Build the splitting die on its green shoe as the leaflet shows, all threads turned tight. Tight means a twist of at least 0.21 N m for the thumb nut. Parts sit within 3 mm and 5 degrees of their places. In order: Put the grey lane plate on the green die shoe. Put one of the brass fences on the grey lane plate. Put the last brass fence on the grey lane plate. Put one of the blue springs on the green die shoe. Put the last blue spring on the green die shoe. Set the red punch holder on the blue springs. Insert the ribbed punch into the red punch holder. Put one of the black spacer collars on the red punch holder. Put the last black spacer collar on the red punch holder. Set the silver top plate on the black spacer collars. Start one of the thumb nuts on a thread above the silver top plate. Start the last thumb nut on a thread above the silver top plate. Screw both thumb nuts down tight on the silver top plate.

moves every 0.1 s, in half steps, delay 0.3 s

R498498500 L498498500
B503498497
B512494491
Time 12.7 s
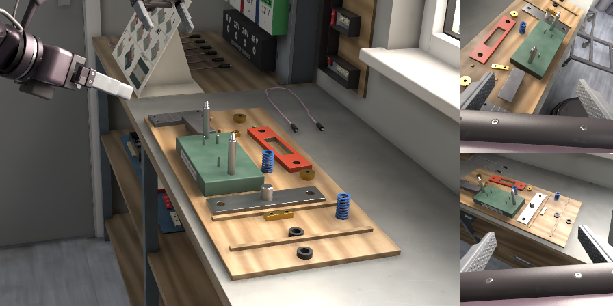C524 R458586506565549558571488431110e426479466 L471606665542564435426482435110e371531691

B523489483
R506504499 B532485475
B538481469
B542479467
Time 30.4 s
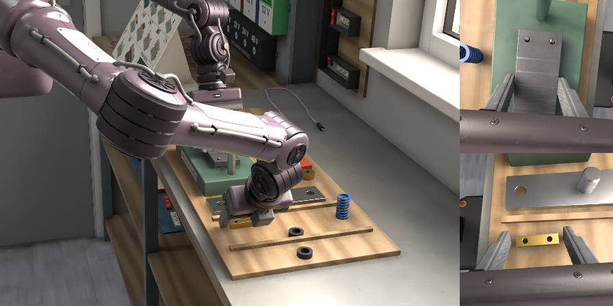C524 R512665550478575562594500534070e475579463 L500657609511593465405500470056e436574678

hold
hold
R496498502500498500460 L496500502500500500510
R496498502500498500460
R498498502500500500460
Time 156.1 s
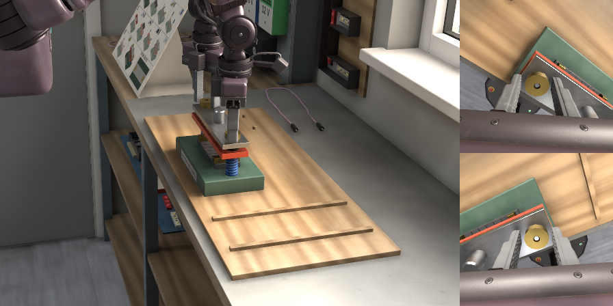C524 R507639587500600500507500400041e491529525 L493638632500600500581500441040e438543675

R500498498500398500500e500500504 L498496498500398500500
R498498498500396500500e502504504 L498498498500398500500e504502496
R498498500500396500500e502504502 L498500500500398500500e506500494
R498500498500398500500e500502504 L498498498500398500500
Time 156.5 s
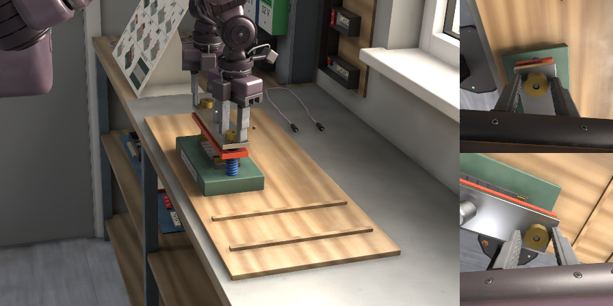C524 R507638587500600500575500434041e490529524 L493639633500600500599500516040e439542675

R498500498500398500500e500504502 L498498498500396500500e506502496
R498498498500398500500e500502504 L498498498500396500500
R498498498500398500500e502502502 L498498498500398500500e502510500
R498498498500398500500e502504502 L496500498500398500500
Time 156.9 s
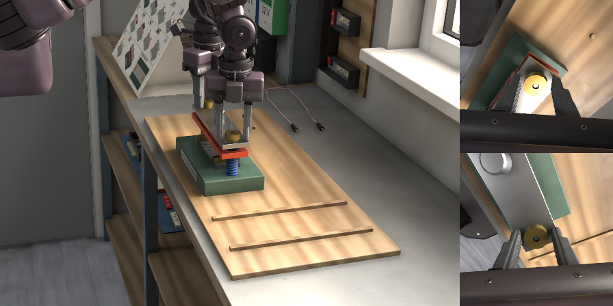C524 R507639587500600500600500507041e490528525 L493638632500600500559500581040e439543675

R498500498500398500500e500500504 L498498498500398500500
R498498498500420500500 L498498498500420500500
R498498498500462500500 L500498498500462500500
hold
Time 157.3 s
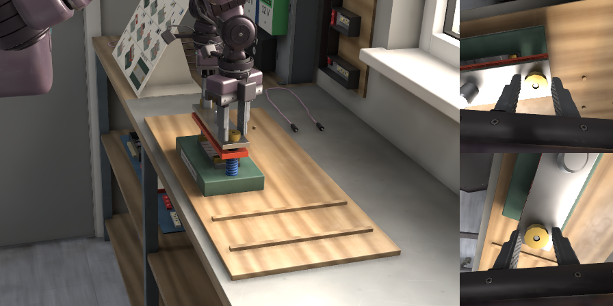C524 R507638587500600500566500575041e490528525 L493638632500600500484500599040e438545676

L498498498
R498498498500500500460 L498498498500500500460
hold
hold
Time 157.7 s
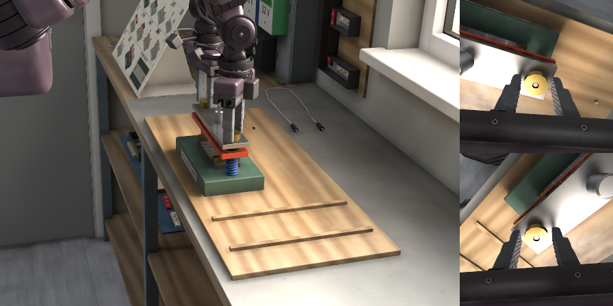C524 R507639587500600500535500594041e490527525 L493639633499600500450500586040e438547676

hold
hold
hold
R498500498500514500500 L498498500500514500500
R498500498500536500500 L498498500500538500500
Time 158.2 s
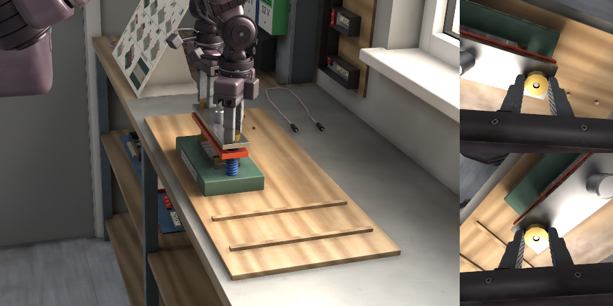C524 R507638587500600500535500594031e490527525 L493638632499600499450500586030e438547676

R498500498500542500500 L496498498500540500500
L496498498500524500500
hold
hold
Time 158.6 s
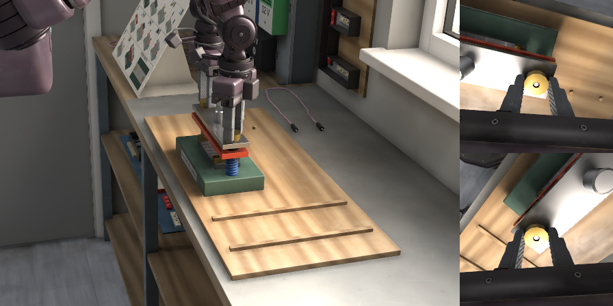C524 R507638587500600500541500591031e490528525 L493638632499600499456501590031e438546676

R498498498502526500500
R498498498502546500500
R498498498500534500500
hold
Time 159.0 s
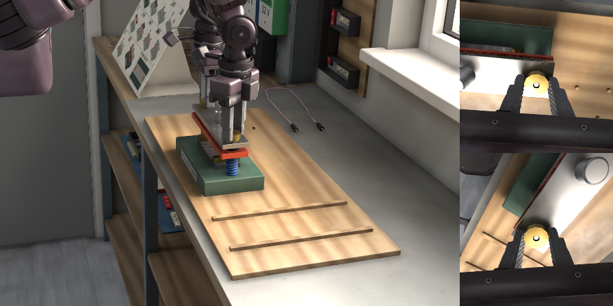C524 R507639587500600500554500584031e491529524 L493638632499600499470501595031e438546676

hold
R498500500500524500500 L496498500502526500500
R498500500500544500500 L496498500502546500500e504490494
R498498498500532500500 L498498500500534500500
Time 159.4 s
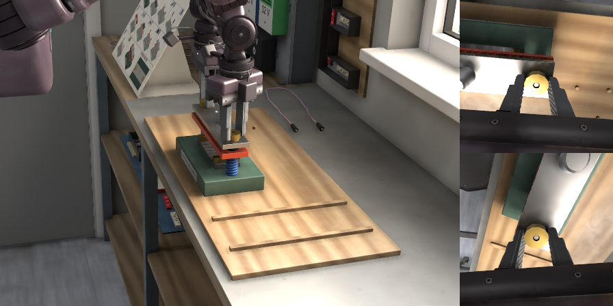C524 R507638587500600500572500570031e492531523 L493638632499600499470501595031e438546676

R498498498500512498500
hold
hold
R498498498500528500500 L498498500500524498500
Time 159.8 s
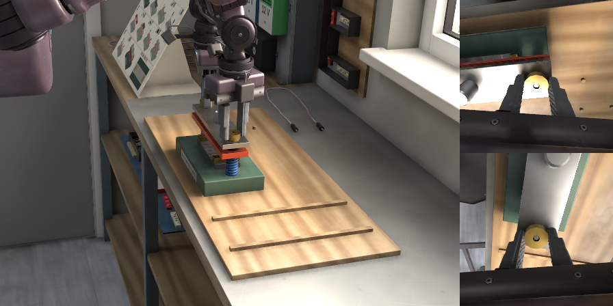C524 R507638587500600500584500555030e492532522 L493638632499600500491500600031e438545676

R498498498500548500500 L498498500500546498500
R498498498500536500500 L498498500500532500500e506488490
L496498500502510500500
hold
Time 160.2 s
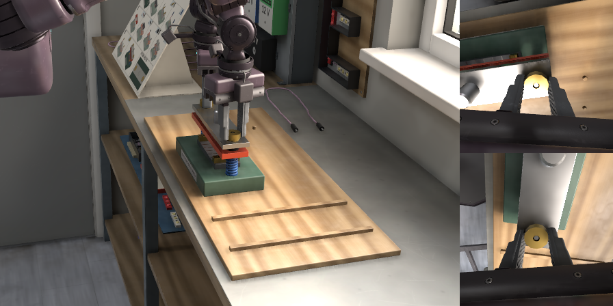C524 R507638587500600500588500547031e493533522 L493638632499600499499501600031e438545676

R498500500 L496498500500500500500
hold
hold
hold
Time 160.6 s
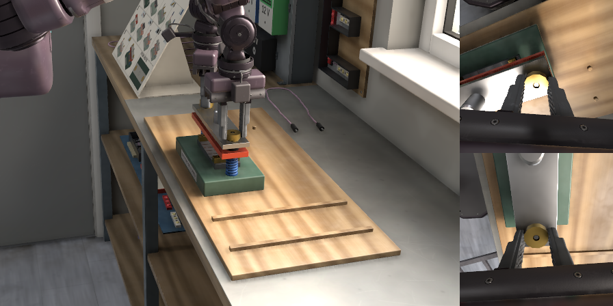C524 R507638587500600500594500533031e493534521 L493638632500600500514500599029e439543675

hold
R498500500500502500514 L498498500500500500516
hold
hold
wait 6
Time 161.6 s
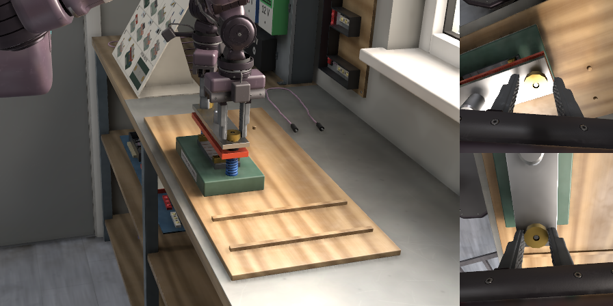C524 R507638587500600500594500533031e493534522 L493638632500600500514500599045e438543675

hold
R498486496 L496488498
R496468494 L494470498
R494450490500500500535 L490450502500500500535e490468498
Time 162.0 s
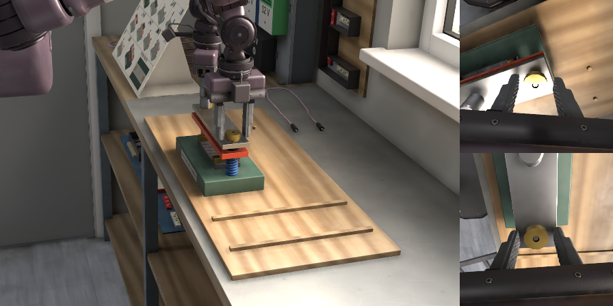C524 R507639587500600500595500533045e493535522 L493638633500600500514500599045e438543675

R491436480 L484436509e478450499
R488436465 L471434519e466450506
R482444451 L459444528e455462516
R479458441 L450458536e447468520
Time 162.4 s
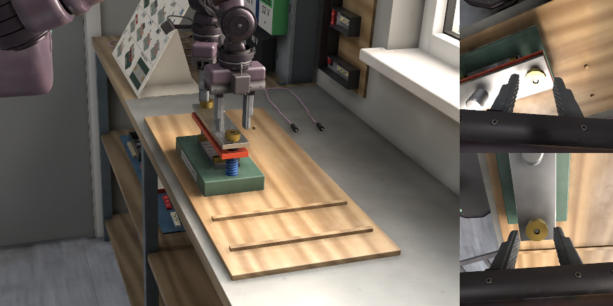C524 R507633586500600500595500532045e492531519 L492633633500600500514501599045e437539676

R479472437500500500500 L446472538e445480524
R480484445 L453484532e455494522
R484494455 L463492526
R489498469 L475498519
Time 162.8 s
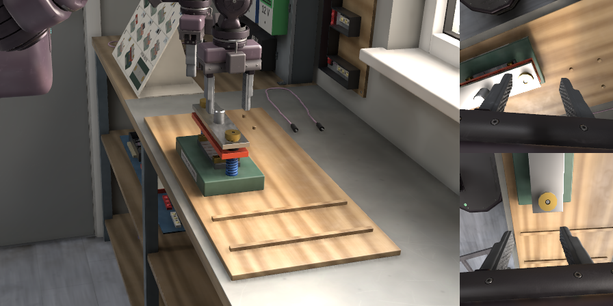C524 R504620576500600500595500532069e489524508 L484620639500600500514500599070e425529679

hold
R498500496
hold
hold
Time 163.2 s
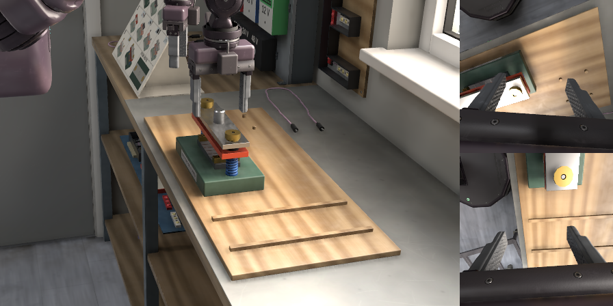C524 R501618567500600500595500533080e487523498 L476618645500600499514501599080e416529684

hold
hold
hold
hold
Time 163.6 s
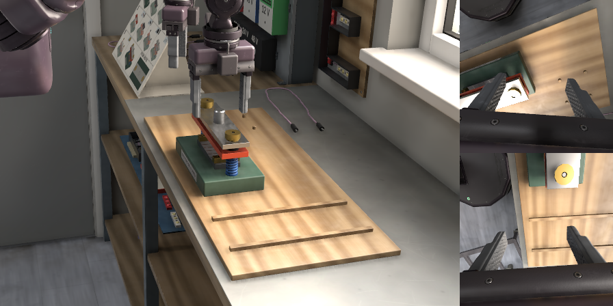C524 R501618566500600500595500532080e487523497 L476618645499600500514501599080e416529684

hold
hold
hold
hold
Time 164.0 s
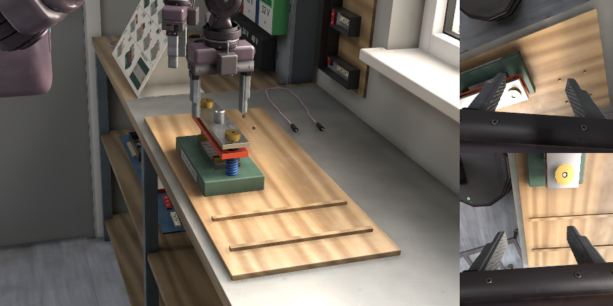C524 R501618566500600500595500532080e487523497 L476618645500600500514500599080e416529684

hold
hold
hold
hold
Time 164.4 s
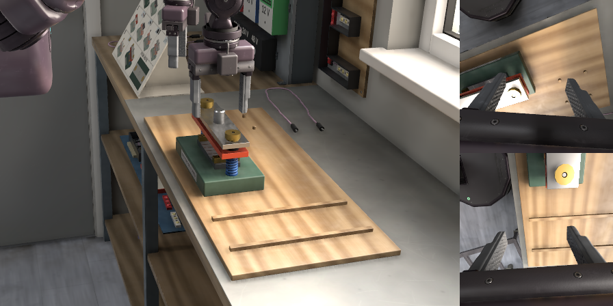C524 R501618566500600500595500532080e487523497 L476618645499600500514500599080e416529684

done
